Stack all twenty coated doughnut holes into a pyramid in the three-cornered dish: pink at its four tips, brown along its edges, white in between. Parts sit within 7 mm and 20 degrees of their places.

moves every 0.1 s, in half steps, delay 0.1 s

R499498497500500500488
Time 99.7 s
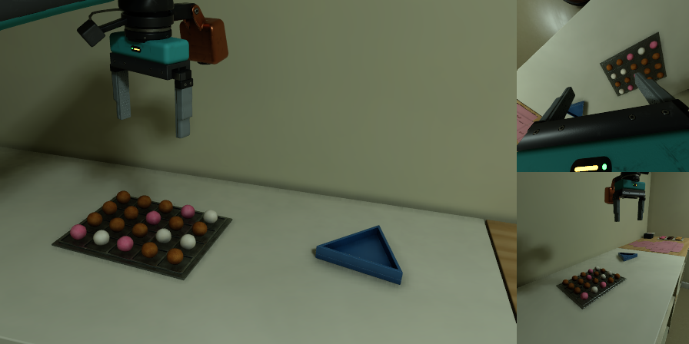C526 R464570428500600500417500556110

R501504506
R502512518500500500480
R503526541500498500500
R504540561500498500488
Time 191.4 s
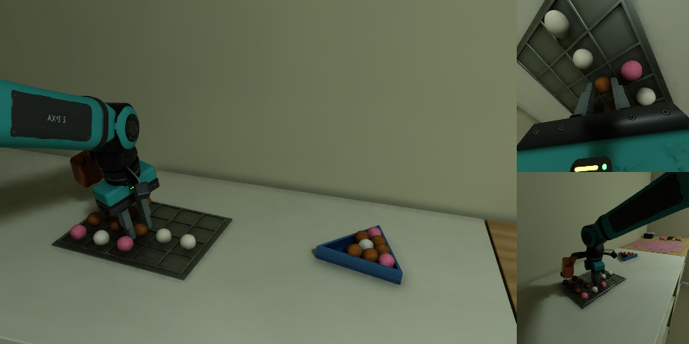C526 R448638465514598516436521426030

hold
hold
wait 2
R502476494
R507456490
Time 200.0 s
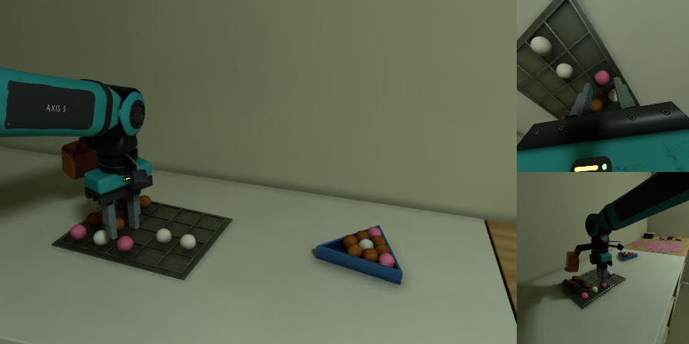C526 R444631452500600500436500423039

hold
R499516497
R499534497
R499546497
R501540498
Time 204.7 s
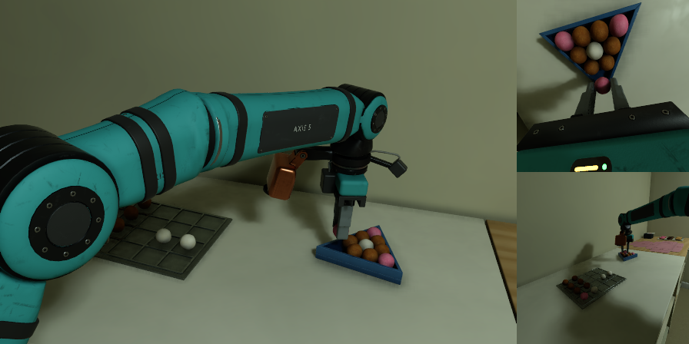C526 R544627454500600500504500400027

hold
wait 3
R494496501
hold
hold
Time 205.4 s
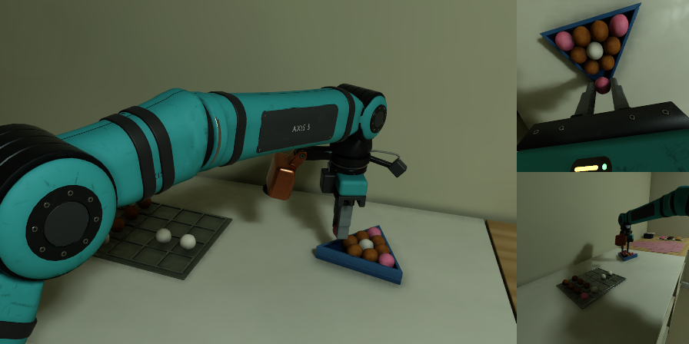C526 R544627454500600500504500400027

hold
R498498499
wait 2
R498512499
R498526499
R498536499
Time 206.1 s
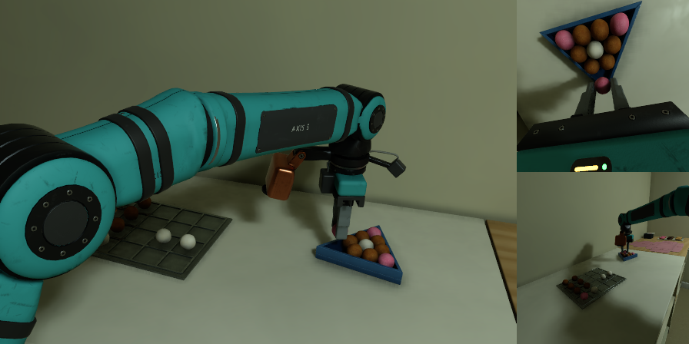C526 R544629454500600500504500400027

R498536499
R498528499
R498518499500500500512
hold
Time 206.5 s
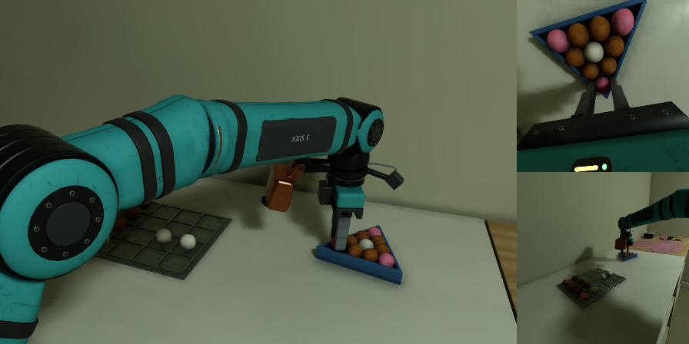C526 R544634454500600500504500400040

hold
hold
R497494501
R494476501
R485458504
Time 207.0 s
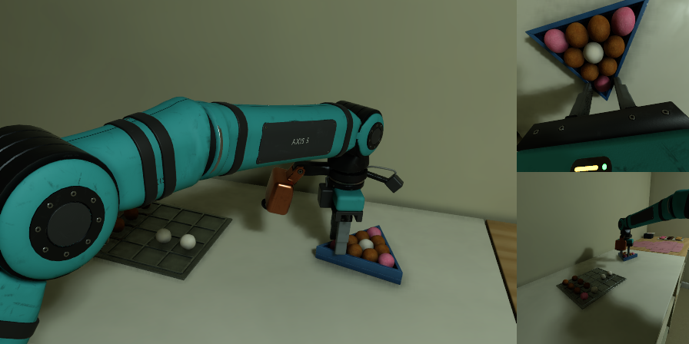C526 R544635454500600500504500400039

R458452515
R425460529
R393474543
R370486552
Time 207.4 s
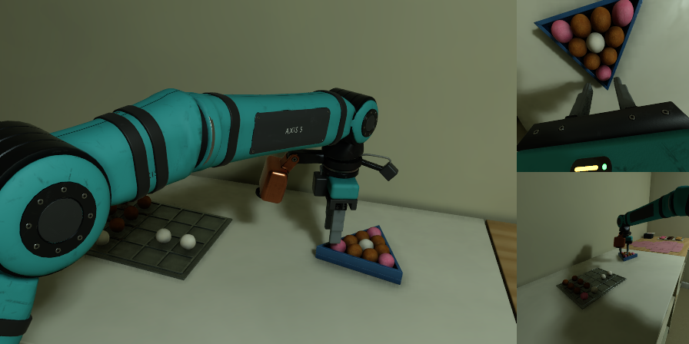C526 R537629456500600500504500400039

R361492555
R355494556
R355498556
R355496556
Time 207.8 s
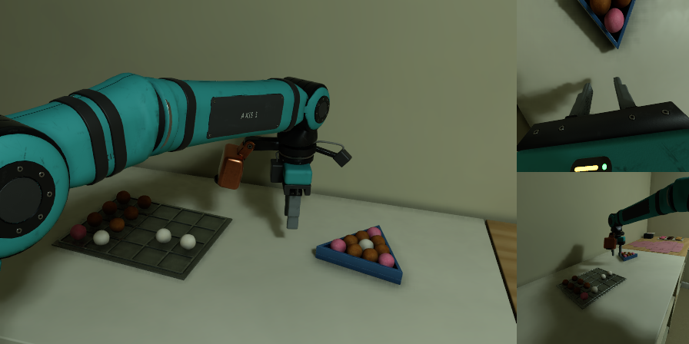C526 R516628465500600500504500400039

R355498556
R355496556
R355496556
R355496556
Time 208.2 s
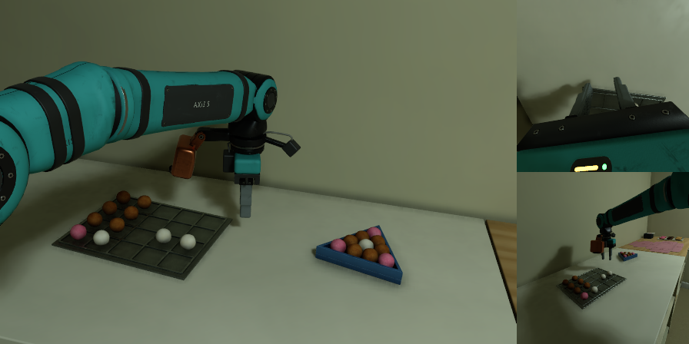C526 R494628474500600500504500400039

R357498557
R357498557
R357498557
R358500556
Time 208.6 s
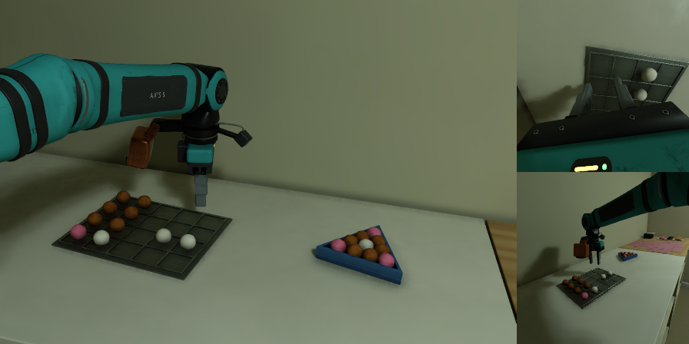C526 R472628483501600500504500400039

R369502551
R382506545
R409512535
R433516524
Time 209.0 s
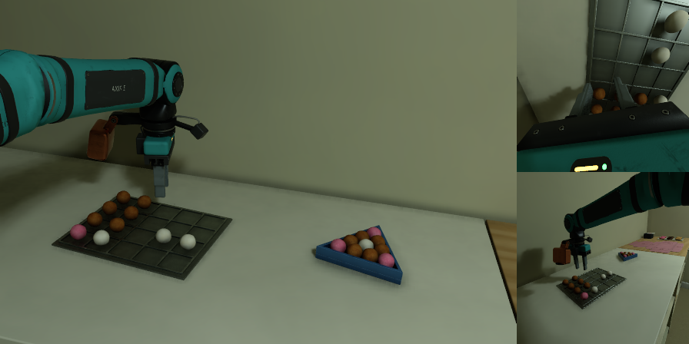C526 R451629491501600500504500400039

R462514513
hold
hold
hold
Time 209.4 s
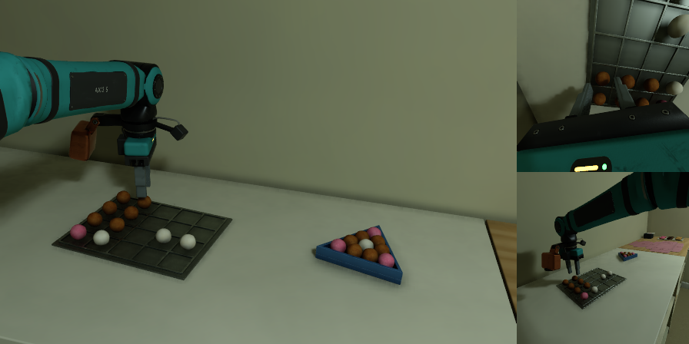C526 R445631493500600500504500400039

hold
hold
hold
R503496495
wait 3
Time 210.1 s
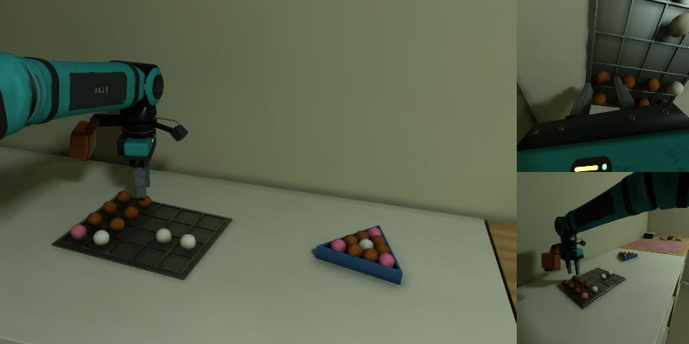C526 R445631493500600500504500400039

hold
R499518497
R499536497
R501548498
R501542498
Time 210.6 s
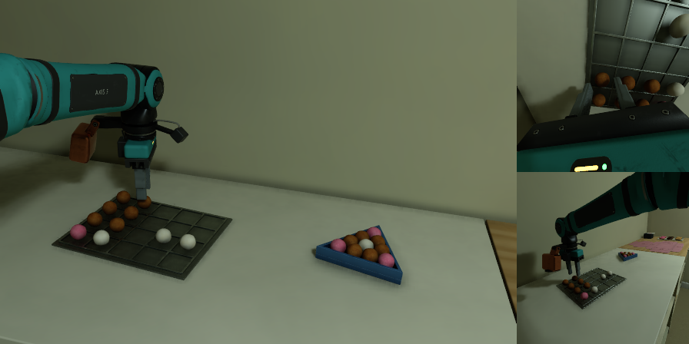C526 R445634493500600500504500400039

R501526498
hold
hold
R499498497500500500497
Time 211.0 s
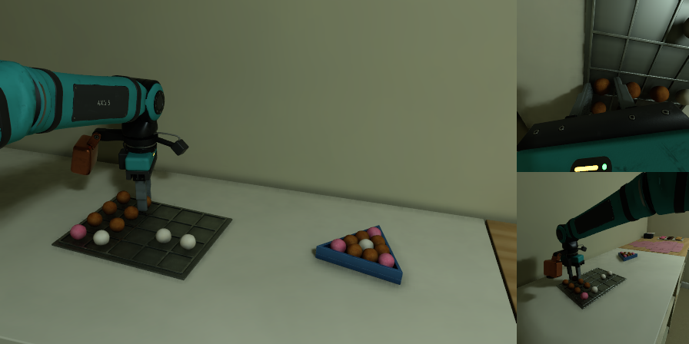C526 R445639493500600500504500400039

R499498497500500500496
hold
R501496498500500500497
R501496498
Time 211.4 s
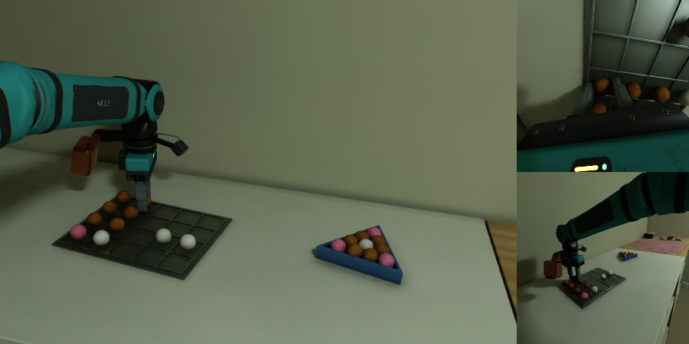C526 R445639493500600500504500400032

R501496498500500500497
hold
R499496497500500500497
hold
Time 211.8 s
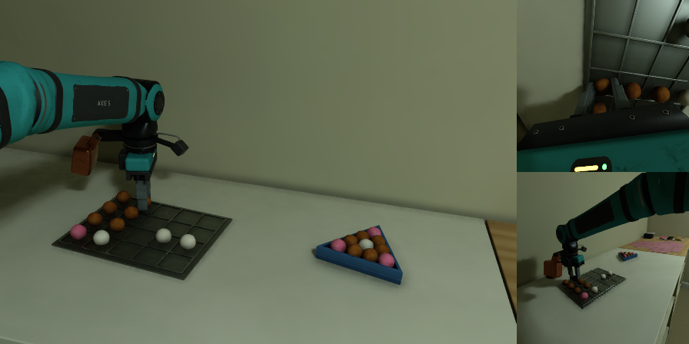C526 R445639493500600500504500400029

hold
hold
R501498498
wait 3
R502474497
R509452494
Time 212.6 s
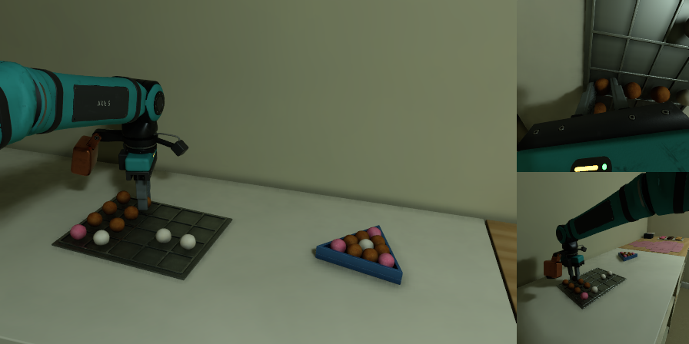C526 R445639493500600499504499400027

R529432486
R555428477
R587434465
R610446456
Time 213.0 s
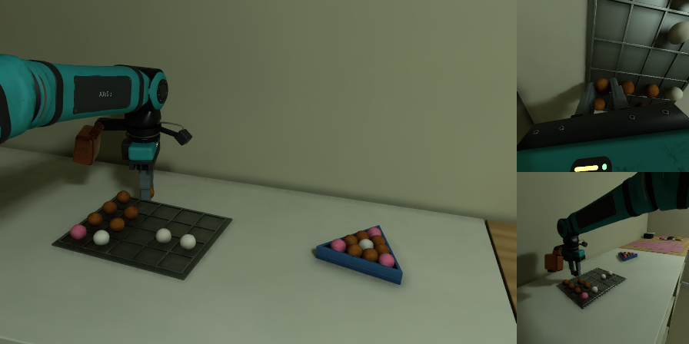C526 R450630491500600500504500400027

R627462449
R634474446
R635484444
R638490444
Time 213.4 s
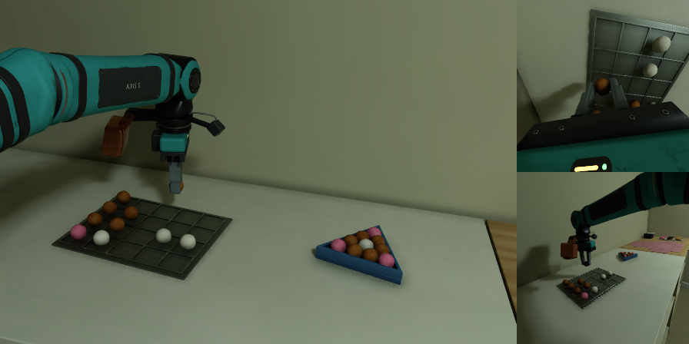C526 R469624484500600500504500400027

R638494444
R640496443
R638498444
R638496444
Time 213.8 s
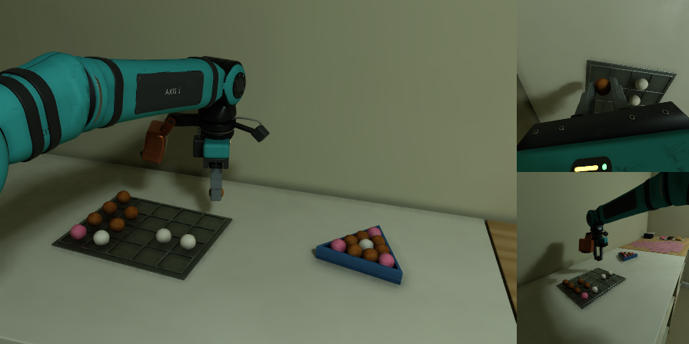C526 R490624476500600500504500400027

R638496444
R638496444
R638498444
R636498445
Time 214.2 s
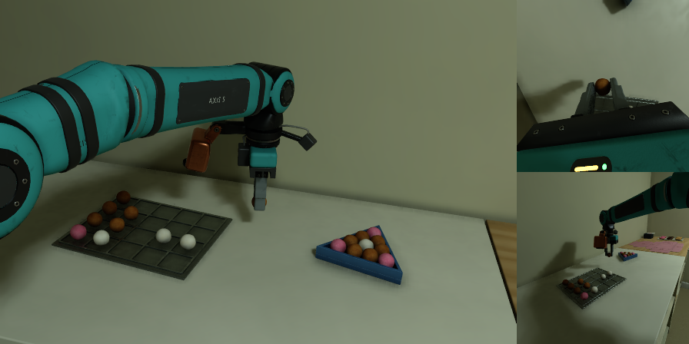C526 R512624468500600500504500400027

R636498445
R636498445
R627500449
R614502454
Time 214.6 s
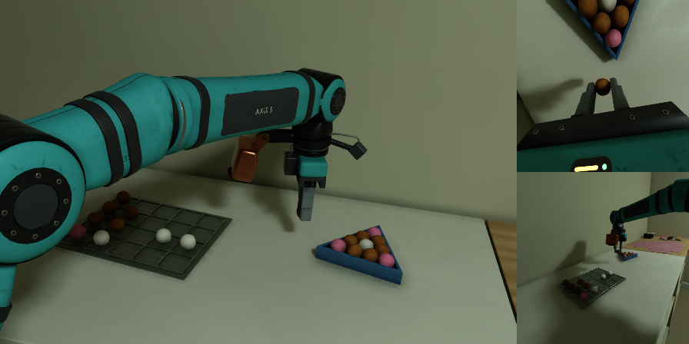C526 R533624460500600500504500400027

R590504464
R565508472
R538506483
hold
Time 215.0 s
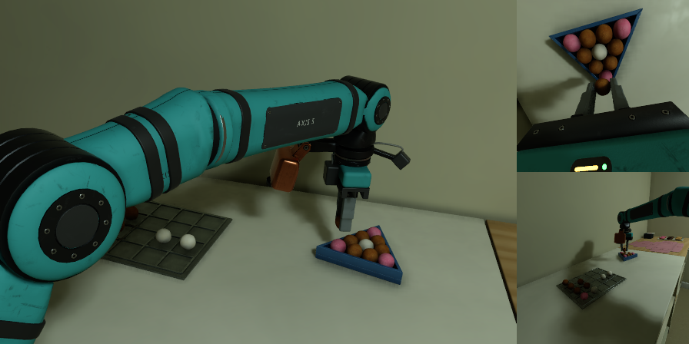C526 R548625455500600500504500400027

hold
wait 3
R497498501
R494498501
hold
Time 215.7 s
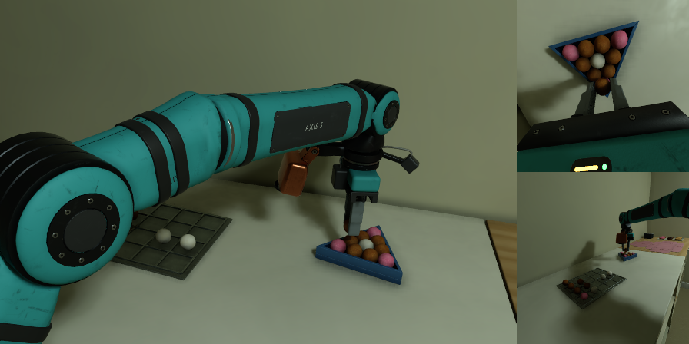C526 R549625454500600500504500400027

hold
hold
hold
R497508501
R497518501
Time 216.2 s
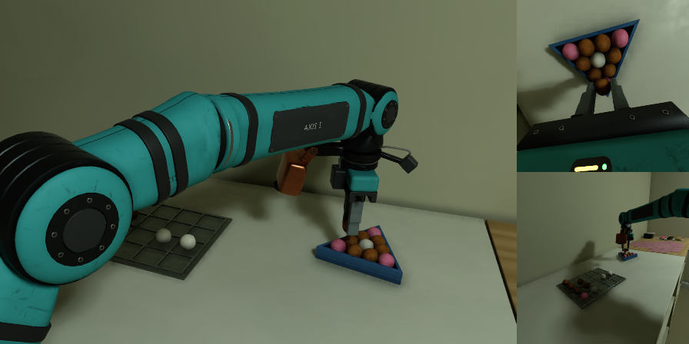C526 R549626454500600500504500400027

R497524501
R498522499
R498516499
R498510499502500501512
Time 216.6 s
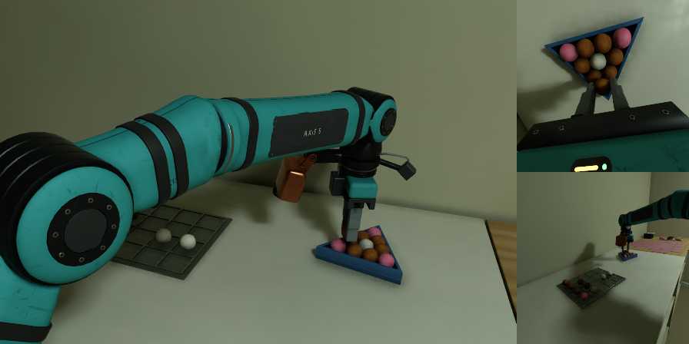C526 R549630454500600500504500400027

hold
hold
hold
R497494498
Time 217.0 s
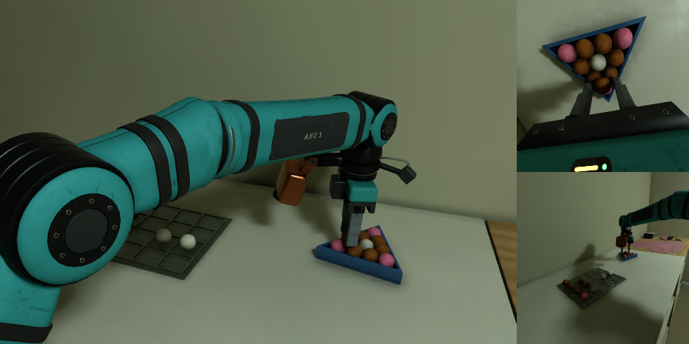C526 R549631454499600500504500400039

R496476499
R488456499
R463446501
R430450500
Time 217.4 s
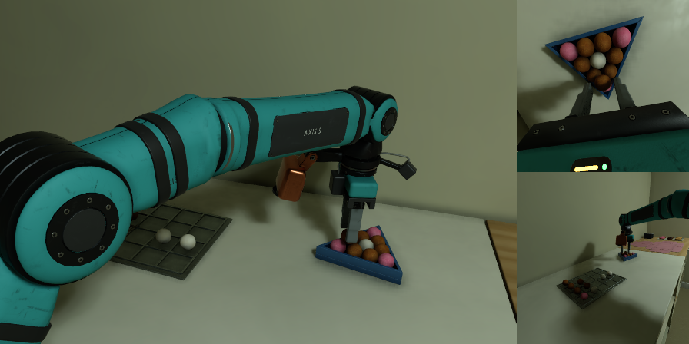C526 R548626454499600500504500400039

R394464503
R372474503
R358486505
R354494505
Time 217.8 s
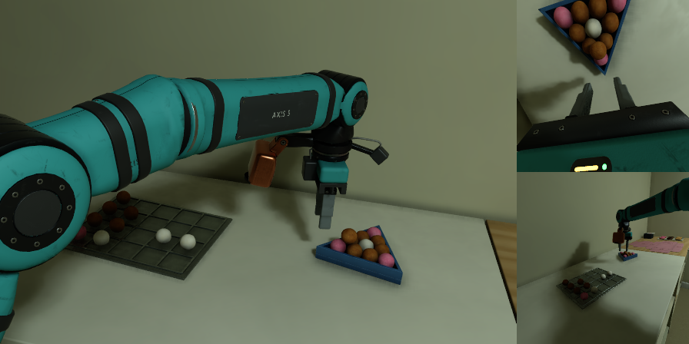C526 R530622455500600500504500400039

R352498504
R352500504
R352502501
R352506504
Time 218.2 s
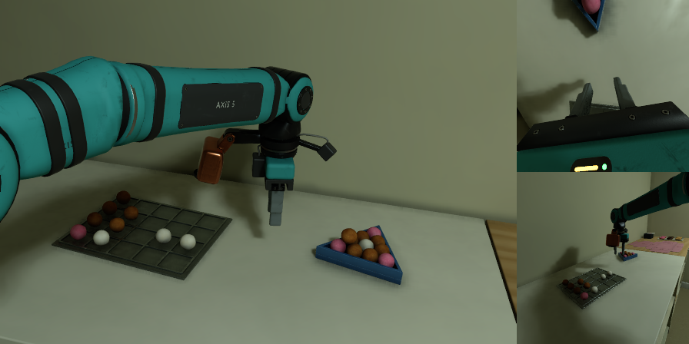C526 R508622455500600500504500400039

R352510504
R355516503
R368524502
R384530501
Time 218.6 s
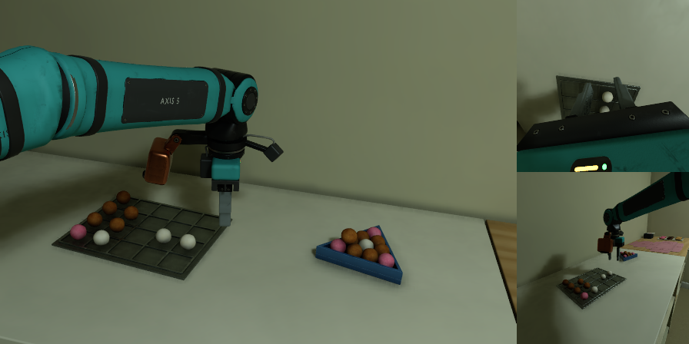C526 R485624456500600500504500400039

R414536502
R442534499
R470526499
hold
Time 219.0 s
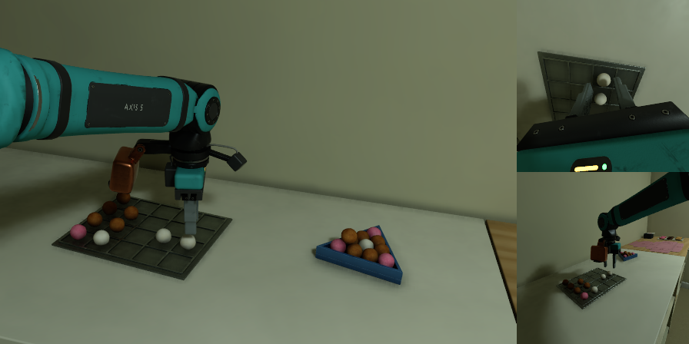C526 R474630456500600500504500400039

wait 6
R501498498
hold
hold
R502518497
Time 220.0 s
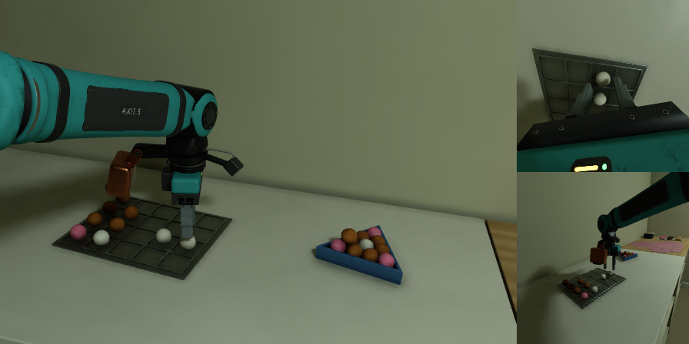C526 R474631456499600500504500400039

R501536496
R501548496
R499544497
hold
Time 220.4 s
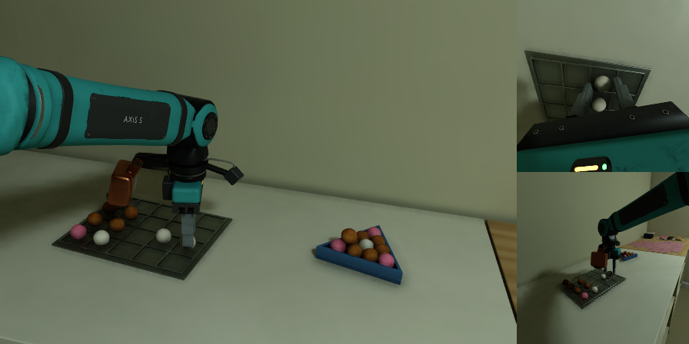C526 R474637456499600500504500400039

R499514497
hold
R501498498500500500497
R500496500500500500496
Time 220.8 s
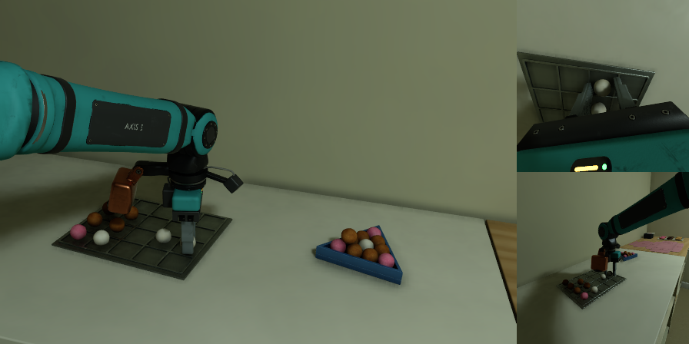C526 R474639455499600500504500400036

hold
R498498499500500500497
R499498497
R499498497501500498497
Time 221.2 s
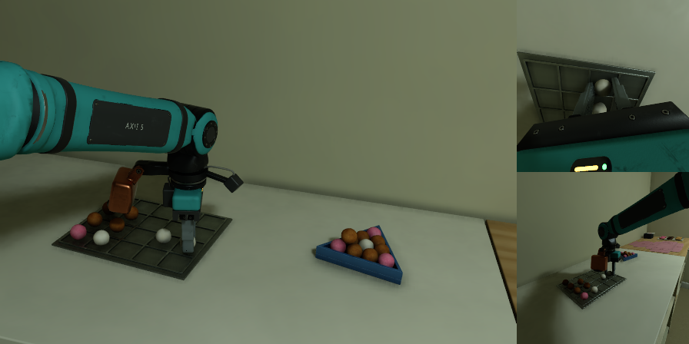C526 R474639456499600500504500400032

hold
hold
R501496498500500500497
hold
